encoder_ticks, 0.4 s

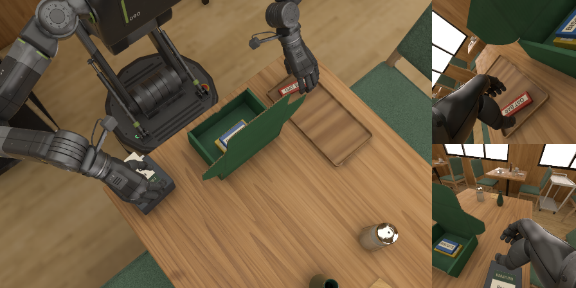R joints 62 70 -35 112 86 -66 46, 505 -267 963, 0 53 -85, 100 1 0, 33, tips 15 23 124, 21 70 125, 4 71 125, -12 71 122, -27 73 109. L joints 113 63 -122 126 40 -56 69, 482 257 802, 8 12 -99, -98 19 -6, 62, tips 15 -8 125, 21 -85 125, 4 -85 125, -12 -85 122, -28 -88 109. Torso joints 192. Base. Camera 808 -312 1891, -28 21 -94, 63 78 -1
2756,2847,1650,3322,3030,1302,2569,33,15,23,124,21,70,125,4,71,125,-12,71,122,-27,73,109,3335,2769,655,3480,2505,1409,2832,62,15,-8,125,21,-85,125,4,-85,125,-12,-85,122,-28,-88,109,192,0,0,2048

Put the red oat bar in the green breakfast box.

2757,2847,1651,3323,3031,1301,2570,33,15,23,125,21,70,125,4,71,125,-13,71,122,-27,73,109,3296,2759,629,3462,2437,1436,2876,48,15,-16,125,21,-77,125,4,-77,125,-12,-77,122,-27,-80,110,191,0,0,2048
